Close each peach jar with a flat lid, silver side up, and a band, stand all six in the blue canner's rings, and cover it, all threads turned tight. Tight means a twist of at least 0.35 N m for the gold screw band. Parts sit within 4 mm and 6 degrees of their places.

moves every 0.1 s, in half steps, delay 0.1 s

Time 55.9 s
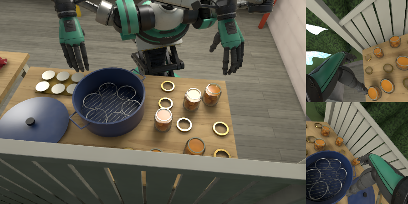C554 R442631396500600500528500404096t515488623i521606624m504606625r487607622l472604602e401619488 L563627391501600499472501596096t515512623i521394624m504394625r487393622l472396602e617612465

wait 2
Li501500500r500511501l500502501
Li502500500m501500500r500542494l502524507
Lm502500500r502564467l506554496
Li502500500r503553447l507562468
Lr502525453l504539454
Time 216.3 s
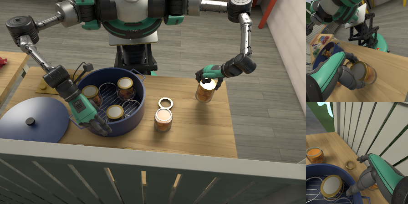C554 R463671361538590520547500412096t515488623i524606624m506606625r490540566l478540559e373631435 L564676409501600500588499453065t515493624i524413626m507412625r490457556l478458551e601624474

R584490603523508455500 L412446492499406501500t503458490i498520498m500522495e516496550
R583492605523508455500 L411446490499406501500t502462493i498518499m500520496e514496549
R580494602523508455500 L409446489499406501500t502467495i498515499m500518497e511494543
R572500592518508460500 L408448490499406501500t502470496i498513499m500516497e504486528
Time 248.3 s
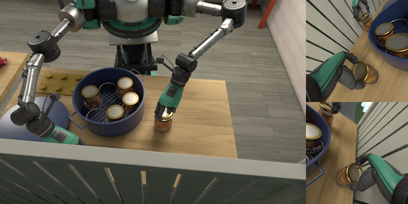C554 R436685331500600500592500462068t515506625i524589625m506589625r490542556l478542551e397639419 L518683374500600500554500584068t515495624i523412625m506412625r490457556l478458551e588621455

R501512501 L500514500
R499508501 L500508500e497498497
Rt501511500r500501500 L500504500e499496499
Re500494500 Le500496500
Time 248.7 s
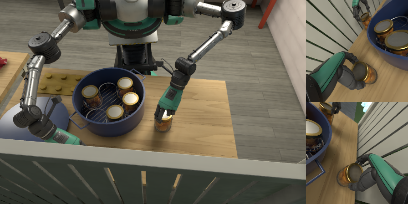C554 R436687331500600500592500462068t515506625i524589625m506589625r490542556l478542551e397640419 L518686374500600500554500584068t515495624i523412625m506412625r490457556l478458551e588621454

hold
Lt500488500m501506500
R501498501
hold
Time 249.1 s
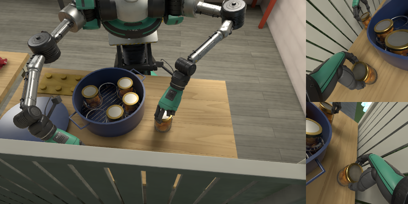C554 R436688330500600500592500461068t516506625i524589625m506589625r490543556l478542551e397640419 L518686374500600500554500584068t515495625i523412625m507412625r490457556l478458551e588621454

hold
hold
hold
R501496501
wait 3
Lt500494500i500503500m500503500
Lt500501500i500501500m500501500
Li500499500m500499500
Lt500502500i500498500m500498500
L500498503t500502500i500497500m500497500
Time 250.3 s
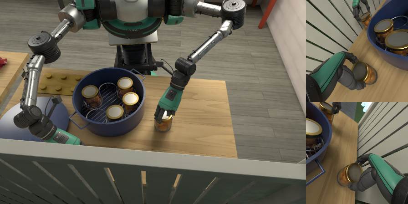C554 R436687330500600500592500462068t516506625i524589625m506589625r490543556l478542551e397639419 L518686374500600500554500584071t515497624i524411625m506411626r490457556l478458551e588621454

Lt500502500i500497500m500497500
Lt500504500i500495500m500495500r500502504l500501503
hold
Lt500503500r500502507l501502506
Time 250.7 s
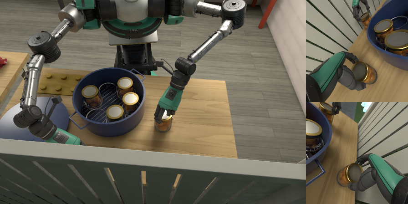C554 R436687331500600500592500462068t516506625i524589625m506589625r490543556l478542551e397639419 L518686374500600500554500584078t515500624i524406626m507406626r490458557l478459552e588621454

Lr500500504
Lr500500504l500500503
Lr500500502l500500502
Lr500500502l500500502
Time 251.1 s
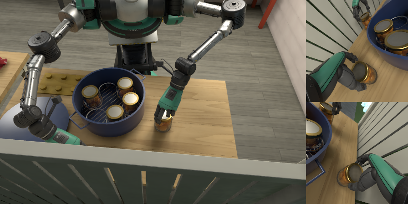C554 R436687331500600500592500462068t516506625i524589625m506589625r490543556l478542551e397639419 L518686374500600500554500584082t515502624i524405626m507405626r490459564l478460558e588621454

Lr500500502
R499500501500512500500 L500494500
R499504501501534501500 L500484500r500501501l501500501
R500508503501558501500t499511499 L500472508r500501501
R501508501500576500500 L502466518
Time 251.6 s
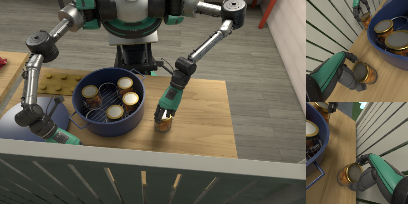C554 R436688331500600500585501448068t516506625i524589625m506589625r490543556l478542551e390639422 L518684374500600500554500584082t515502624i524405626m507405626r490459566l479461559e589620455

R503510503500584500500e451474529 L502466527
R503510503500588500500e469466518 L503472541
R503510503500590500500 L505480556
R503510503501596501500t503511500e508488494 L508486573e533496550
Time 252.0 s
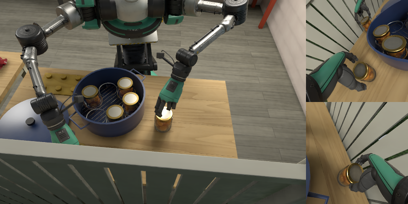C554 R436688331501600500542500409068t513506624i524589625m506589625r490543556l478542551e383633426 L518678381500600499554501584082t515502624i524405625m507405626r490460566l479461560e593619461

R503508503501604501500 L509492587e536500561
R503508500501610501500 L510500592e536510564
R504508498501612501500 L508506585e530512558
R504508498501614501500 L506508563e521512545
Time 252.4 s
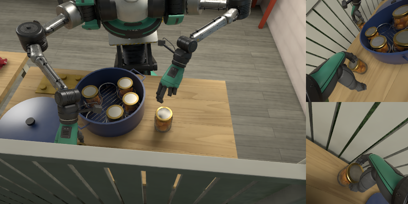C554 R437688331501600500471500404068t515506624i524589625m506589625r490543556l478542551e392631421 L520677399500600499554501584082t515502624i524405625m507405626r490460566l479461560e600620474

R503508497503614503500 L504508539e514514526
R501508499503602503500 L502508521e506508514
R503506500503580503500 Le502500504
R501508501501552501500
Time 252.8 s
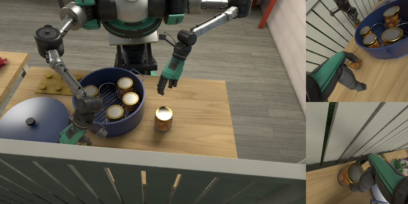C554 R437689330501600499414500449068t515506624i524589625m506589625r490543556l478542551e413633414 L521679407500600499554501584082t515502624i524405625m507405626r490460566l479461560e602622478

R501506501501526501500
hold
hold
hold
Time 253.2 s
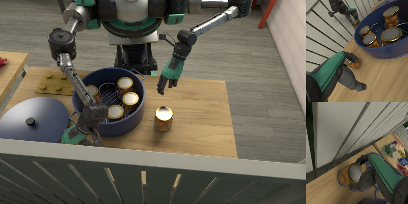C554 R437689330500600499407500464068t515506624i524589625m506589625r490543556l478542551e418633414 L521678407500600500554500584082t515502624i524405625m507405626r490460566l479461560e602622478

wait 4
Rt501506500i500498500m500497499
Rt499500500i500499500m500499500
Rt500499500i500501500m500501500
Rt500498500i500502500m500502500
Rt500498500i500503500m500502500
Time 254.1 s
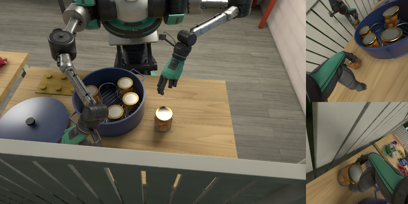C554 R437689330500600500407500464071t515504624i524590625m506591625r490543556l478542551e418634414 L521679406500600500554500584082t515502624i524405625m507405626r490460566l479461560e602622478

Rt500497500i500503500m500503500
Rt500493500i500505500m500505500r500498503l500498503
Rt500495500i500503500m500504500r500497504 L500500500
Rr500498506l501498506
Rl500500504
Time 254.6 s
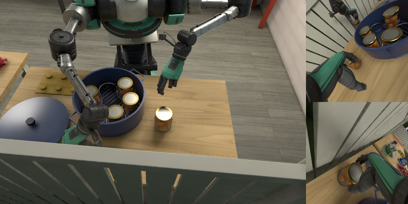C554 R437689330500600500407500464082t515498624i524595625m506596625r490541559l478540553e418634414 L521679406500600500554500584082t515502624i524405625m507405626r490460566l479461560e602622478

Rr500500503l500500503
Rr500500502l500500502
Rr500500502
Rr500500502l500500502
R501496501r500500502
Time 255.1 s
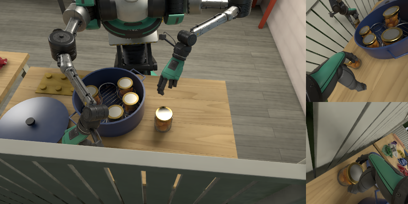C554 R437689330500600500407500464083t515498624i524595625m506596625r490540564l478540558e418634414 L521679406500600500554500584082t515502624i524405625m507405626r490460566l479461560e602622478

R501492501r500500502l501500501
R500484500500496500500l501499501
R499476501500490500500
R499472501500474500500
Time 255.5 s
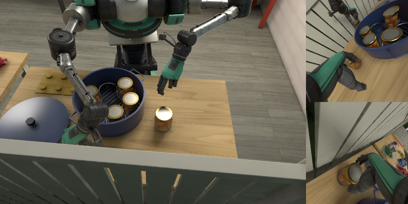C554 R438687330500600500408500461083t515498624i524595625m506596625r490540566l479539560e417632414 L521679406500600500554500584082t515502624i524405625m507405626r490460566l479461560e602622478

R497474500500456500500
R499480499500436500500
R499486499500418497500
R499492499500406497500
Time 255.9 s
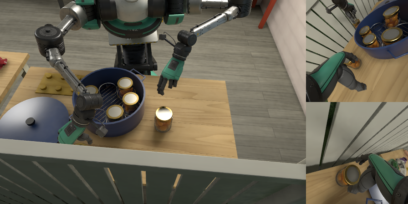C554 R438683330500600500432500427083t515498624i524595625m506596625r490540566l479539560e402630417 L521679406500600500554500584082t515502624i524405625m507405626r490460566l479461560e602622478

R497494497500402500500e416500534
R499494499500402500500
R499494499499402499500
R499494499500402497500
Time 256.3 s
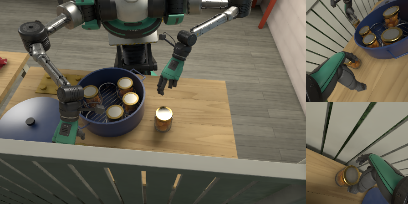C554 R437681330499600500495500400083t515498624i524595625m506596625r490540566l479539560e387631424 L521679406500600500554500584082t515502624i524405625m507405626r490460566l479461560e602622478

R499494499500404497500
R499494499500406497500e496516502
R497496497499406499500
R499494499499408499500
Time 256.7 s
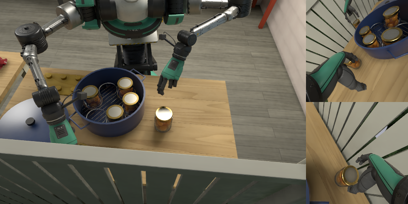C554 R437680330499600500558500418083t515498624i524595625m506596625r490540566l479539560e386635424 L521678406500600500554500584082t515502624i524405625m507405626r490460566l479461560e602622478

R500498500500416500500 L500500500
R501496499500430500500
R501498501500450500500
R501498501499470499500
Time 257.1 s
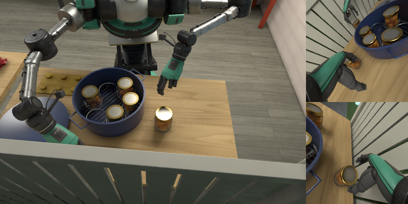C554 R437680329500600500590500456083t515498624i524595625m506596625r490540566l479539560e397637419 L521679406500600500554500584082t515502624i524405625m507405626r490460566l479461560e602622477

R499498501500486500500
hold
R500500500500500500500
R500500500
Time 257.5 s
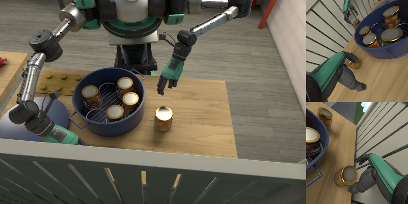C554 R437679330500600500592500461083t515498624i524595625m506596625r490540566l479539560e400637418 L521679406500600500554500584082t515502624i524405625m507405626r490460566l479461560e602622477

hold
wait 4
R500500500
R499500499
hold
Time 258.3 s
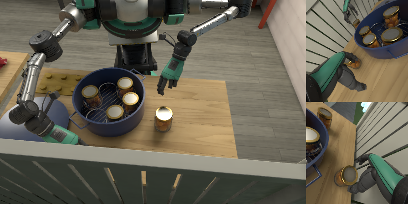C554 R437680329500600500592500461083t515498624i524595625m506596625r490540566l479539560e400637418 L521679406500600500554500584082t515502624i524405625m507405626r490460566l479461560e602622478

R500500500
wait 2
R502508504
R503518506
R504530504
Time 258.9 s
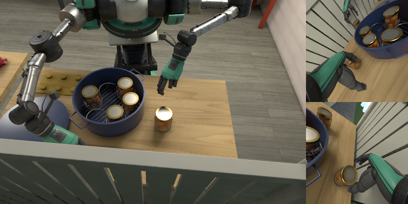C554 R437681330500600500592500461083t515498624i524595625m506596625r490540566l479539560e399638418 L521679406500600500554500584082t515502624i524405625m507405626r490460566l479461560e602622478

R503538503
R503536503
R500526503
R499512501
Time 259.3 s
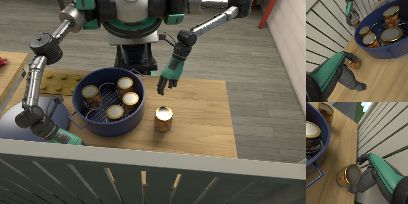C554 R438688330500600500592500461083t515498624i524595625m506596625r490540566l479539560e398642418 L521679406500600500554500584082t515502624i524405625m507405626r490460566l479461560e602622478

R500504500
hold
hold
Rt500504500i499498500m500498500
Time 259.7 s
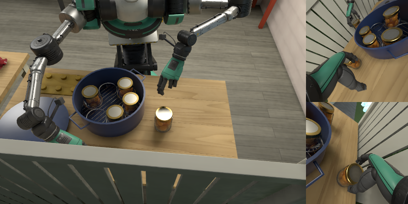C554 R438689330500600500592500461083t515498624i524595625m506596625r490540566l479539560e398642418 L521679406500600500554500584082t515502624i524405625m507405626r490460566l479461560e602622478

Rt500508500i499492500m500492500
Ri500495500m500494500
Rt500503500i500495500m500495500
Rt500503500i500499500m500499500
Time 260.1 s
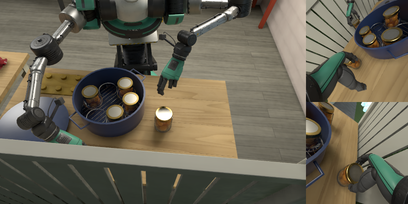C554 R438689330500600500592500461071t515503624i524589625m506589625r490540566l479539560e398642418 L521679406500600500554500584082t515502624i524405625m507405626r490460566l479461560e602622478

Rt500507501i500497500m500498500r500500499l500500499
Rt500512501i500496500m500496500r500500497l500500498
Rt500514500i500494500m500494500l501500497
Rr500500497
Rt501513500r500500497l501501497
hold
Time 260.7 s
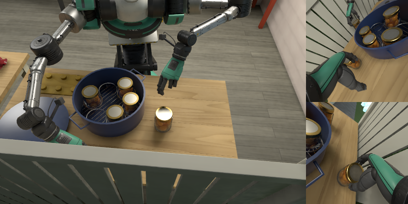C554 R438689330500600500592500461068t515506624i524589625m506589625r490540563l479539557e398642418 L521679406500600500554500584082t515502624i524405625m507405626r490460566l479461560e602622478

Rr500500497l500500498
R500498500500502500500r500500497l500500498
R500500500500514500500e478494509
R500504500500534500500r500501497l500501498
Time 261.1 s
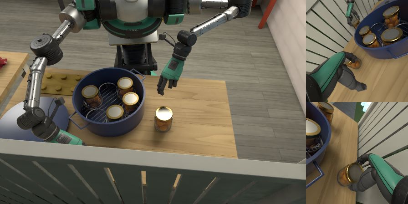C554 R438689330500600500591500458068t515506624i524589625m506589625r491540559l479540554e397641419 L521679406500600500554500584082t515502624i524405625m507405626r490460566l479461560e602622478

R499506501501558501500
R497506500501578501500
R497506500500588500500i499493501r499501499l500501499
R499506501500590500500
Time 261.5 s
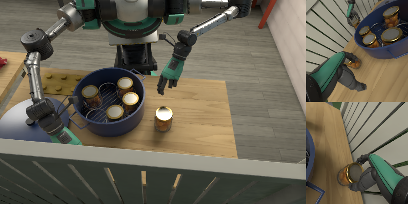C554 R438689330500600500560500420068t515506624i524589625m506589625r490541557l479541552e386639424 L521679406500600500554500584082t515502624i524405625m507405626r490460566l479461560e602622478

R500506500500592500500e489470509
R500508500500594500500i499493500r500501499l500501499
R500506500500594503500
R497506500500594503500
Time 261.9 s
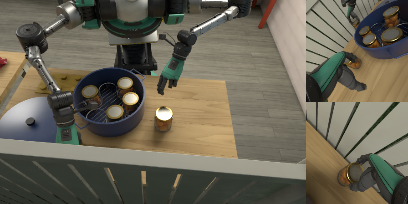C554 R438689330501600500500500400068t515506624i524589626m506589625r490542556l478542551e387634424 L521679406500600500554500584082t515502624i524405625m507405626r490460566l479461560e602622477

R497506500501582501500e546488474
R497506500501564501500
R497506500501538501500
hold
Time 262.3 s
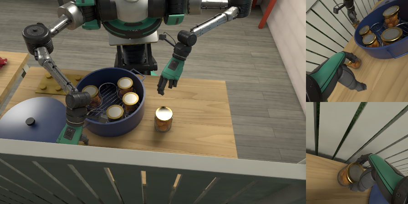C554 R438690330501600500457500410068t515506624i524589625m506589625r490542556l478542551e394632420 L521679406500600500554500584082t515502624i524405625m507405626r490460566l479461560e602622477

R497506500501504501500
hold
Rt502513499i499493500m500494499 Lt500501500i500498500m500498500
R497504500t503527497i499486499m500487498r500500501l501499501 Lt500507500i500493500m500493500
Rt504542491i498478498m500480496 Lt500510499i500493500m500490500
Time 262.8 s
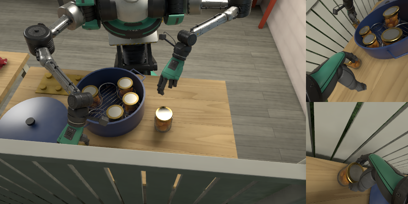C554 R438690330501600500455500411068t515506624i524588625m506588625r490542556l478542551e395632420 L521679406500600500554500584084t515503624i524403626m507404626r490460566l479461560e602622478

Rt504547489i498476498m500478496 Li500493499
Rt504548487i498474497m500477495r500501499
Rl500500499
Rt504546488i498475497
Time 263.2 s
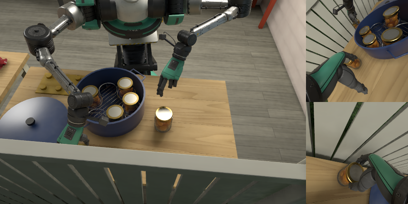C554 R438690330501600500455500411066t515507624i524588625m506588625r490543556l478541551e395632420 L521679406500600500554500584096t515512623i524395625m507395626r490460566l479461560e602622477

Rt504542490i498477498m500479496
Rt503537493i498481498m500482497
R499502499t503531495i498484499m500485498
R500498500t502526497i498486500m500488499l500501500
R500484503501496501500t502522498i498488500m500490499
R500466506500490500500t502521498
R503434514497474500500t501523498i499486500m500488499
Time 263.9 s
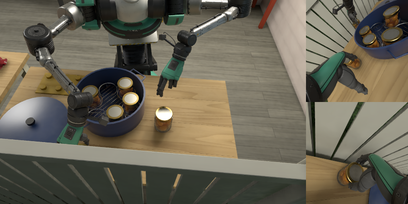C554 R438688331500600501458501409067t516506624i524588625m506588625r490543556l478542551e394632420 L521679406500600500554500584096t515512623i524395625m507395626r490460566l479461560e602623478

R509404525497456500500t502533495i499482499m500484498
R514380541500436500500t503542491i498478498m500480496e447462536 L499492504501500501500
R516376550501420499500t503547488i498475497m500477495e443464543 L494488503504496507500
R519388564500410500500t503547488e445478541 L483480501509492514500
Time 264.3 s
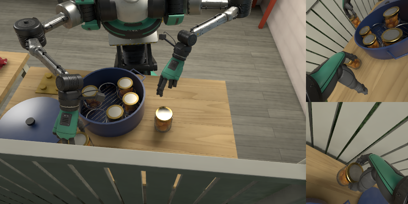C554 R440668338500600500498500400066t516507624i524588626m506587626r490543556l478542551e383625427 L520677406498600501553500585096t515512623i524395625m507395626r490460566l479461560e602622477

R522408576499406499500t503546489m500478495e450492538 L472472498514488524500
R528434590501404499500t502543490i498477497m500479495e456504535 L459470497518484533500
R533448602500404497500t502538492i498480498m500482496e460502537 L448466498518480539500
R539470616501406499500t501533495i498483499m500485497 L439472501520480543500
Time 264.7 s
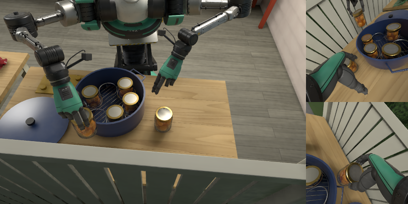C554 R445655355499600500560500420066t515507624i524588625m506587625r490543556l478542551e374625435 L511672406477597511544500590096t515512623i524395625m507395626r490460566l479461560e601621475

R539482622501406499500t502528496i498485499m500487498 L435474499518480545500
R541494623503406500500t501525497i498487499m500489498 L434482501518478545500
R539494622501404499500t501523498 L432484499517478546500
R541490623501404499500t501526497i498486499m500488498e499510499 L431488498514478546500
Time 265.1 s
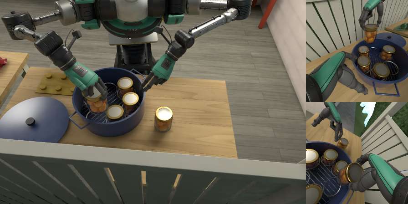C554 R453653379499600499597500474067t516506624i524588625m506588625r490543556l478542551e370628438 L497667406446582517530500595096t515512623i524395625m507395626r490460566l479461560e599622471

R541490623503406500500t501531495i498483499m500485497e511500488 L431494501511478546500e491506475
R538492615503408500500t502539493i498480499m500482497e520502478 L431502504509480544500
R533492599503408500500t503546489i498476498m500478496e532500469 L432508505507484539500
R524500574503410500500t503545489e544504459 L432518508505488530500
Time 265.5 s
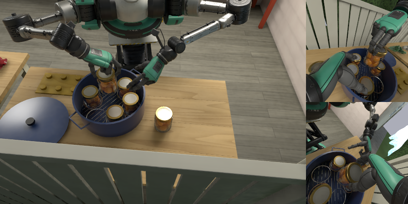C554 R460652402500600498592501538066t516507624i524588626m506587625r490543556l478542551e373629435 L481666406422561514517500598096t515512623i524395625m507395626r490460566l479461560e596625464

R516498548503412500500m500479495e551504454 L432520508503490520500
R509498525504418501500t502542490i498477497e556502454 L435520508502494510500
R506496511504428501500t502539492i498478498m500481496e554502460 L444518508
R502494504501444501500t501535494i499481499m501483497e544498470 L458510507499498501500
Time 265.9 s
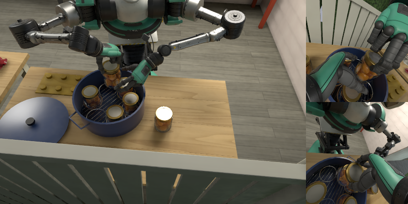C554 R462653409500600500557500582066t516507624i524588625m506587626r490543556l478542551e383629426 L468670407416554512514500599096t515512623i524395625m507395626r490460566l479461560e591636455

R500496503501462501500t501531495i499484499m501486497 L472508507
R501494501500480500500t500527497i499486500m501487498 L484502502
Rt500525497i498486499m500488498
hold
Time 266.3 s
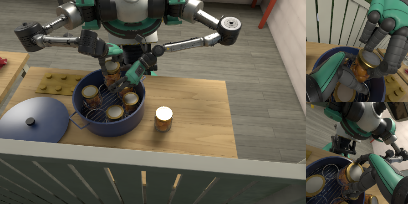C554 R462653409501600500541500591066t515506624i524588626m506588626r490543556l478542551e387630424 L464671407416553511513500599096t515512623i524395625m507395626r490460566l479461560e588640452

Rt502530496i498484499m500486498 L500498503
Rt503539492i498480498m500482496
Rt504543491i498478498m500479496
Ri498477498
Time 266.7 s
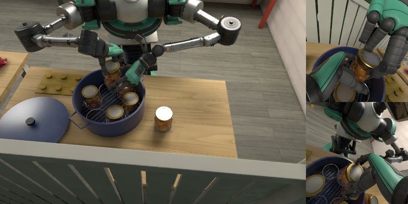C554 R463653409500600500541500591066t515507624i524588626m506587625r490543556l478542551e387630424 L464671407416553511513500599096t515512623i524395625m507395626r490460566l479461560e588640452

Ri498478498
Rt503541491m500481496
Rt503539492i498480498m500482496
R500492503t503537493i498481498m500483496
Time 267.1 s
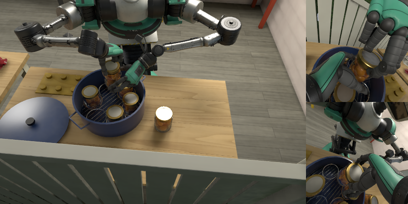C554 R463653409500600500541500591066t515506624i524587626m506587626r490543556l478542551e387630424 L464671407416553511513500599096t515512623i524395625m507395626r490460566l479461560e588640452

Rt503535494i498482499m500484497 L502498504
Rt503533495i498483499m500485497
hold
R500494503t502532495
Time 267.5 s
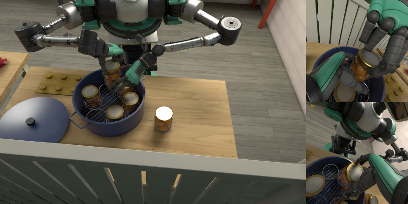C554 R463653409500600500541500591066t516506624i524588626m506587626r490543556l478542551e387630424 L464671408416553511513500599096t515512623i524395625m507395626r490460566l479461560e588640452

Rt501533495
Lt500492502i500504501m500503500
R500492503500504500500 L502500504t500486502i500509501m500509500
R500492503500508500500 L503500506t500484501i500513501m500511500
R500492503500510500500 Lt500489500i500511500m500511500
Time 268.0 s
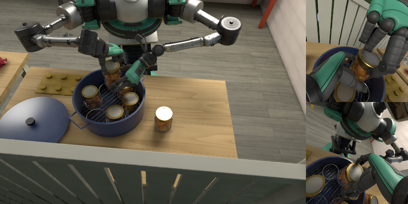C554 R463653409500600500543500590066t515506624i524588626m506587626r490543556l478542551e387630424 L464671408416553511513500599086t515502625i524402626m507400626r490460566l479461560e588640452

R499494501500510500500t502534494i498482499 L502498504t500498500i500510500m500512500
R499494501500510500500 Lt500505500i500498500m500512500
R499494501500510500500 Lt501495500i500499500m500500499
R499494501500510500500t503536493i498480498m500482496 Lt501474499i499508500m500506499r500500498l500500498
